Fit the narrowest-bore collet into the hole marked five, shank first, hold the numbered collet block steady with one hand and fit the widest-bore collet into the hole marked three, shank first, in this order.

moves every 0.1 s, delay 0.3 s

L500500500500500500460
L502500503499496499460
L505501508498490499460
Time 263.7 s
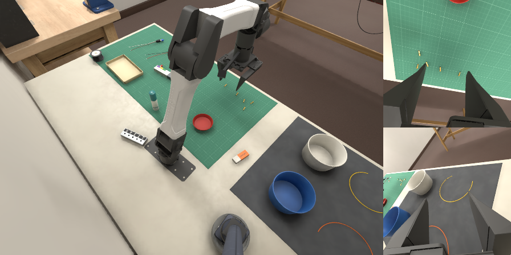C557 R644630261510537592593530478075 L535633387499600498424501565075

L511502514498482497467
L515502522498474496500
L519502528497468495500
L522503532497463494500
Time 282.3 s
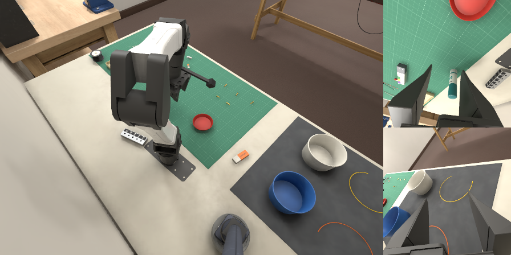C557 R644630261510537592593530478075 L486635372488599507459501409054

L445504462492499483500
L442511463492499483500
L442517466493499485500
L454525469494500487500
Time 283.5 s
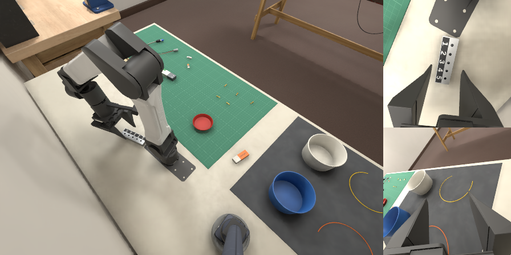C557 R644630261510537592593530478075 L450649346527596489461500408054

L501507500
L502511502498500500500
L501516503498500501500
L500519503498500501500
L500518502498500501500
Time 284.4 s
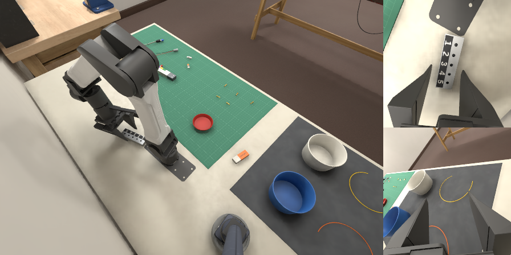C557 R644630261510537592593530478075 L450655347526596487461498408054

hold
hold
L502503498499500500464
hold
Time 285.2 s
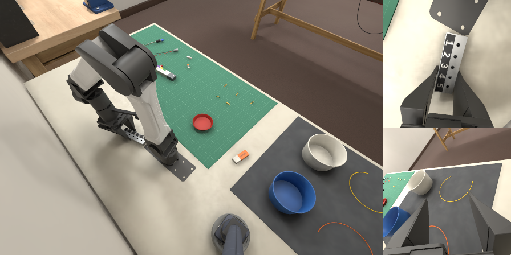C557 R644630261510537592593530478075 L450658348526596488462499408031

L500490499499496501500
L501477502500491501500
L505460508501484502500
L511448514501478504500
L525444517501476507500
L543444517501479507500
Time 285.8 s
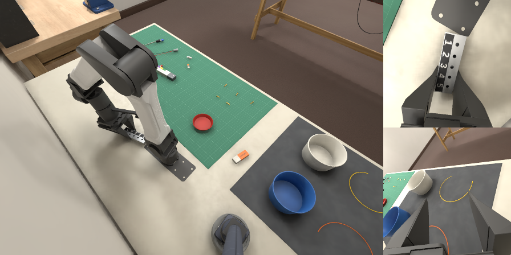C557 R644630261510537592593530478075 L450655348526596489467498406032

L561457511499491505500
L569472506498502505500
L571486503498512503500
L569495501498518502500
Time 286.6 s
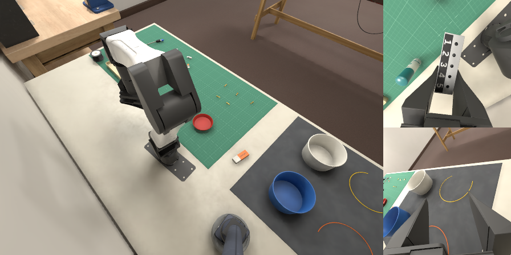C557 R644630261510537592593530478075 L479634358510599494477496403032

L575513506497525497500
L575518507496523496500
L575522510496517494500
L572525510495511493500
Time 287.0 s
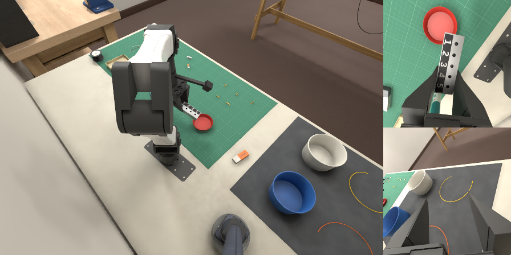C557 R644630261510537592593530478075 L502637361508599491448496415032

L561527508493502494500
L547527505493495495500
L530524505494491496500
L517519507496491496500
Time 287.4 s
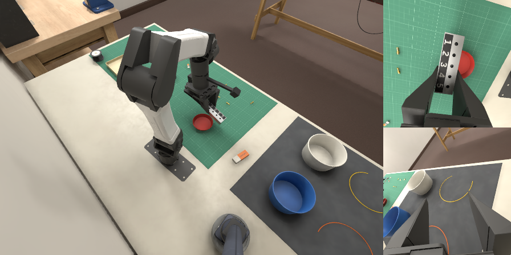C557 R644630261510537592593530478075 L524645364510598484432495427032

L508513504497494497500
L504507500
hold
hold
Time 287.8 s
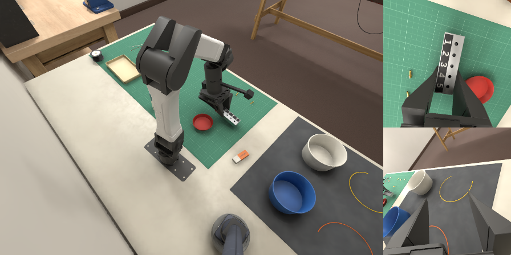C557 R644630261510537592593530478075 L534653367515597480438494422032

L500503499497499497500
L500505499496499496500
L501508498495500494500
L503509497494500492500
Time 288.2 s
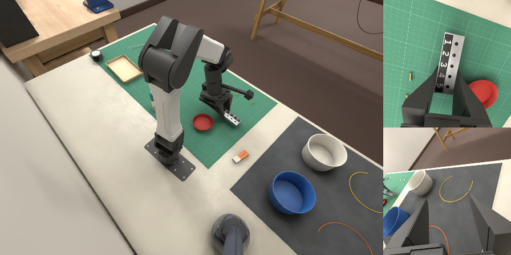C557 R644630261510537592593530478075 L534654367516597480439493421032

L503510496494500491500
L503509496494500492500
L502507497495500493500
L502508497
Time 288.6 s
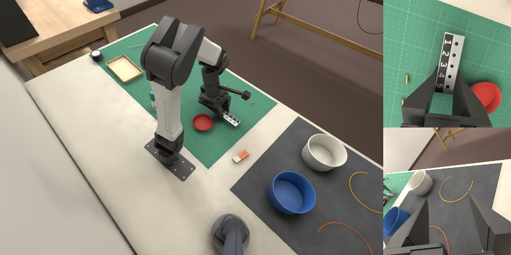C557 R644630261510537592593530478075 L534657367522594475439493421032

L500509497
L498509499499501501500
L497509499
hold
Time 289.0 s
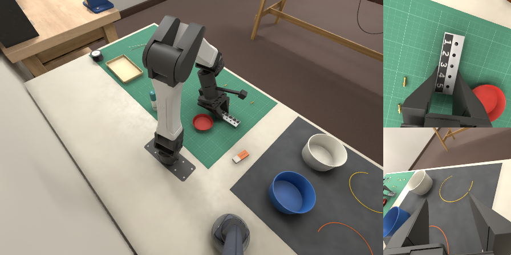C557 R644630261510537592593530478075 L534658367527592472438494421032

hold
L498509498499501502518
hold
L497509499
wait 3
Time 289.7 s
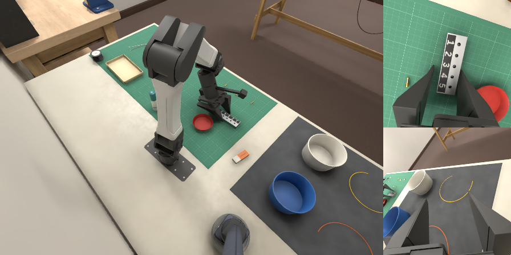C557 R644630261510537592593530478075 L535658368529592473438496421050

L495495498501505499500
L497482502505509495500
L499474506510518491500
L503471513515525486500
L506474518519531483500
L506479518521536481468
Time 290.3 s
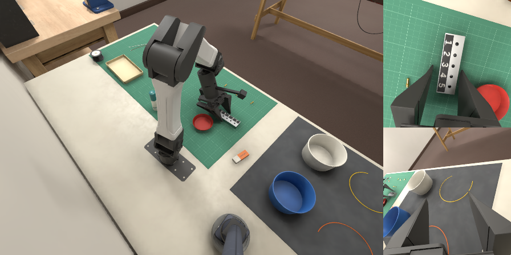C557 R644630261510537592593530478075 L534656367529592472433498425050

L505482516522538480500
L504485514522539480500
L503487512520539481500
L502489511520539481500
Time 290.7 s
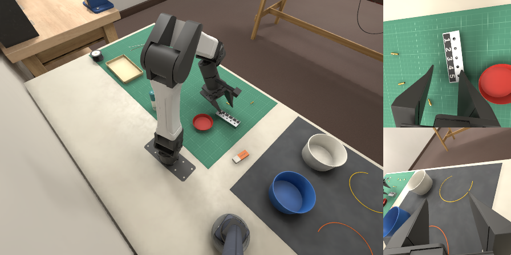C557 R644630261510537592593530478075 L536649372537590479413526457028

L503492510519540481500
L503494510520540481500
L503495510520539481500
L503495511520539480500
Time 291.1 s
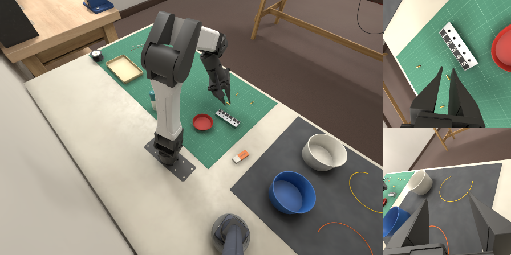C557 R644630261510537592593530478075 L536644375548586481414550508018

L504496510520540480500
L504498510520540481500
L503499510520539481500
L503500511520539481500
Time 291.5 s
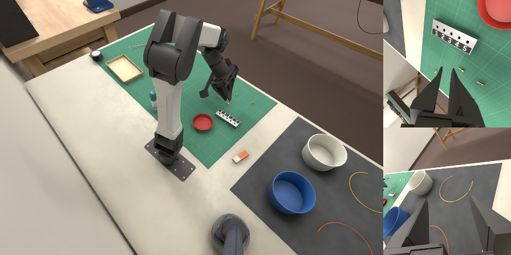C557 R644630261510537592593530478075 L537643378556580476442558557018

L504502510519539480500
L504504510519539481500
L503506509519538481500
L502508510518536482500
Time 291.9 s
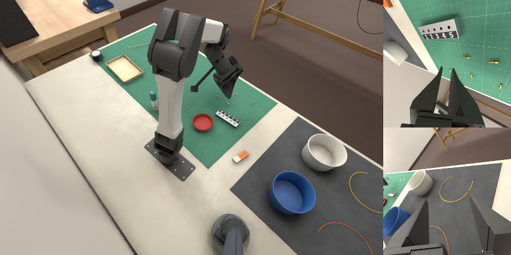C557 R644630261510537592593530478075 L537643381559574467488548587018

L501512509516532484500
L500515508514527488500
L500518505510519491500
L499519503506512494500
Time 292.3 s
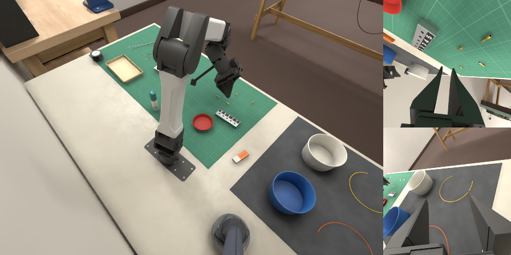C557 R644630261510537592593530478075 L538645384557570457536526590018

L498516500503506498500
L497512498500503500500
hold
hold
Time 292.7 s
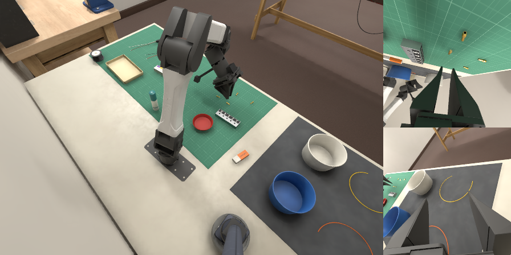C557 R644630261510537592593530478075 L538650386555569453557510581018

L499508498499500500500
L500510498499500499500
L500514499498500499500
L501516499498501499500
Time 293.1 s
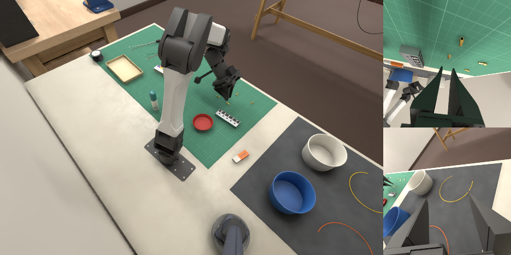C557 R644630261510537592593530478075 L538651385554569453558510581018

L500517499498501499500
L500516499
L500513499498500498500
L500510499
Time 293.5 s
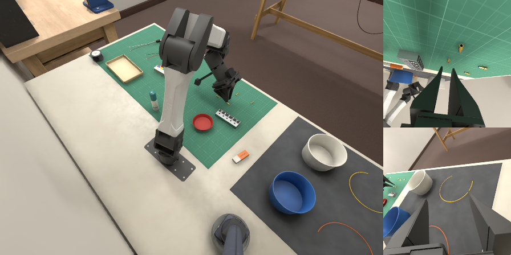C557 R644630261510537592593530478075 L538655385554569452559510580018

hold
hold
L500505499499500500482
L500504499
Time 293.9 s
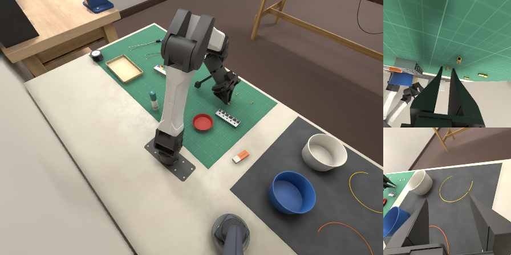C557 R644630261510537592593530478075 L538657385555568451559509580018

hold
hold
hold
hold
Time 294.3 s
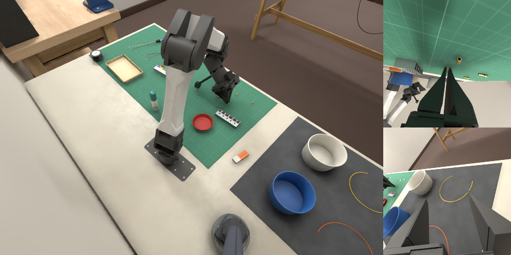C557 R644630261510537592593530478075 L538657385555567451559510580005

L501493499502501502500
L500482498504502505500
L496471494511505511500
L493464491518507516500
L492462490526509519500
L491466491530510522500
L489474489532510524500
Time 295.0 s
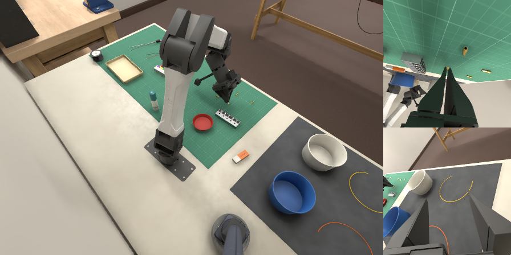C557 R644630261510537592593530478075 L537651383545577455562510578005

L486480487531510526500
L486484487531510527500
L487486488532510526500
L488489487532510526500
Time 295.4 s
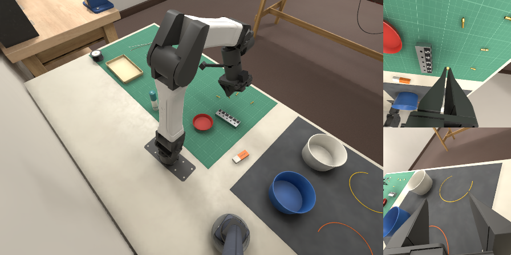C557 R644630261510537592593530478075 L534642380517597483570500571005

L487492486531511526500
L488498487531511525500
L487504487530510525500
L488514488526508523500
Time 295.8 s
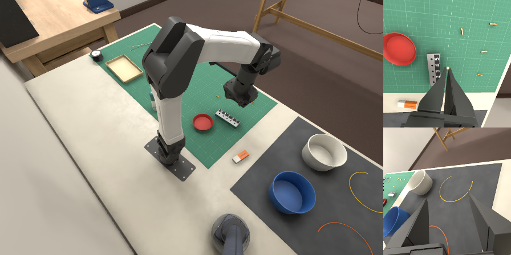C557 R644630261510537592593530478075 L531638376487597519579499561005

L491521490521507519500
L494522493514505513500
L496519495
L498513498
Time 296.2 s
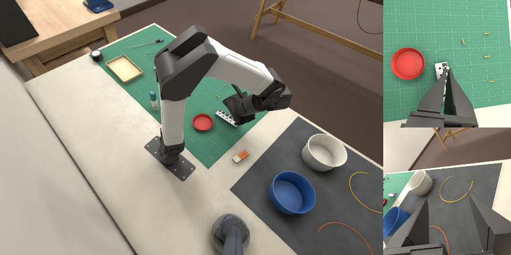C557 R644630261510537592593530478075 L527641372467580550585502552005

L498508499502500502500
hold
hold
L498506500500500501500
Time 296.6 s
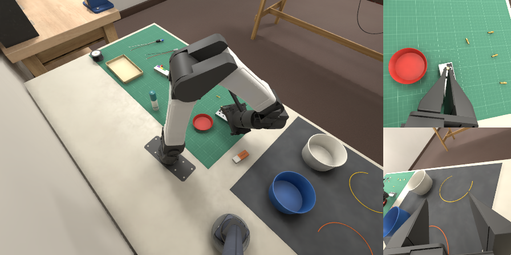C557 R644630261510537592593530478075 L527646371464576555586504551005

L496510500499499501500
L496513500
L496515500499499501500
L497514500
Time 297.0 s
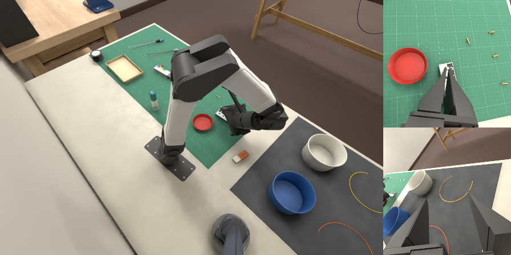C557 R644630261510537592593530478075 L526647371464575555586504551005

L497512500499498501500
L497510500
hold
L497507499499499500500
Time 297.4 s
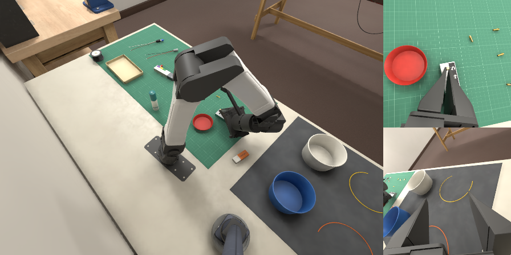C557 R644630261510537592593530478075 L526651371463575554585505552005

hold
hold
hold
hold
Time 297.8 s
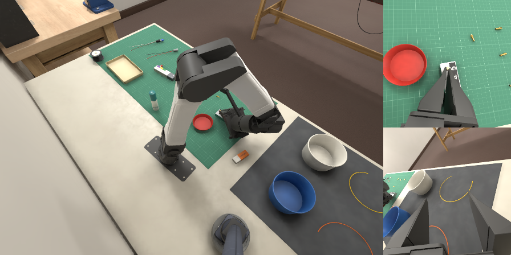C557 R644630261510537592593530478075 L526652371463575554585505552005

L497506500
hold
L498506499
L498505500500500501500
L498506501
hold
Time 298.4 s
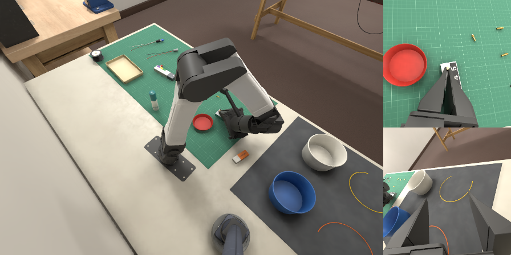C557 R644630261510537592593530478075 L525652371463575554585504552005

L499508500
L498509500
L498510499
hold
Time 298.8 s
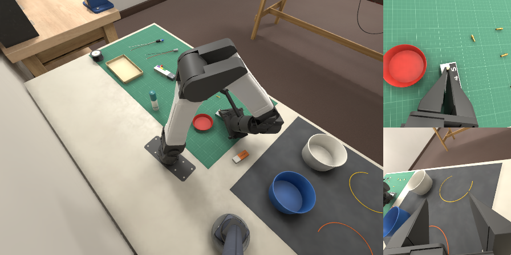C557 R644630261510537592593530478075 L525652372463575555585504552005

hold
L500502499498499499500
L501495500
L502493499
L504493499498499497500
L505494499
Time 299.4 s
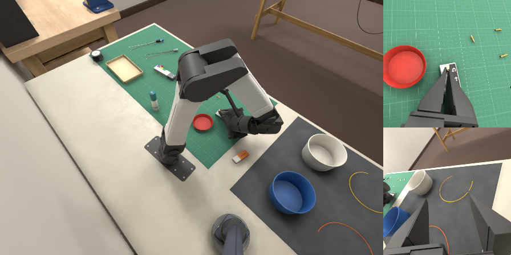C557 R644630261510537592593530478075 L525652372462574556585504552005

hold
hold
hold
L504498500499499497500
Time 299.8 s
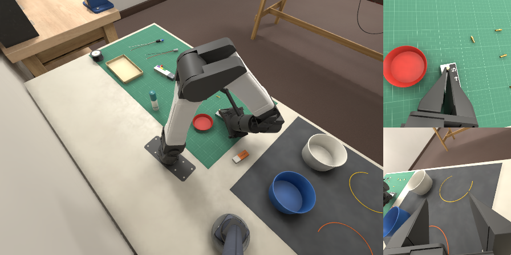C557 R644630261510537592593530478075 L525651372463575555585504552005

L506498500499499495500
L507498499499499495500
L506498499499499495500
L505498500
hold
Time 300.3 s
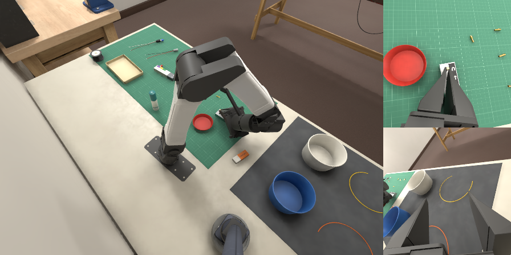C557 R644630261510537592593530478075 L526651372464576554585503553005

hold
L503499501499499497500
L502500501498498497500
L502500501
L502500500
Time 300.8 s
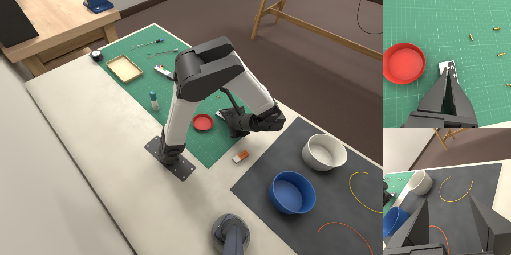C557 R644630261510537592593530478075 L526651371464577553585503553005

hold
hold
L499502500499499499500
L497505499498499501500
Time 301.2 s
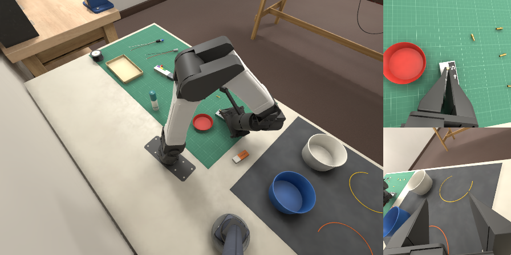C557 R644630261510537592593530478075 L526652371464578552584503554005

L496507498
hold
L496507500500500502500
L497506501501500502500
L498506502
L498506501
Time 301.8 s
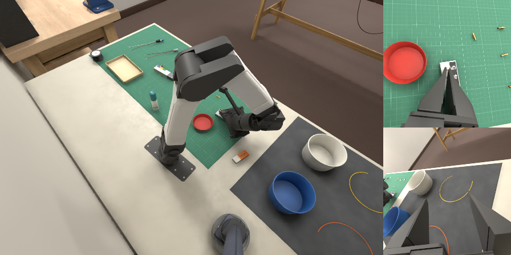C557 R644630261510537592593530478075 L526653371464578551584503554005

L498506500500500501500
L498506500
hold
hold
